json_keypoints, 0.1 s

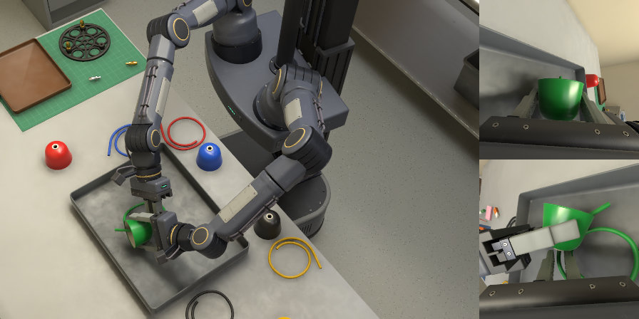R 549 364 61, 14 65 -74, 38 -73 -57, 16. L 599 367 64, 54 -68 -49, -6 -61 79, 69. Camera 835 1185 1630, -30 -48 -83, -89 45 6
{"right": {"points": [531.9, 285.8, 150.0, 542.0, 377.4, 71.1, 555.8, 350.9, 50.4]}, "left": {"points": [534.1, 449.2, 122.1, 596.9, 340.1, 98.9, 601.9, 394.1, 28.6]}}

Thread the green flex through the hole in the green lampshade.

{"right": {"points": [530.8, 276.6, 156.2, 541.0, 368.8, 77.9, 554.7, 342.4, 57.1]}, "left": {"points": [534.1, 449.4, 122.3, 597.1, 343.4, 95.1, 601.6, 391.3, 32.8]}}
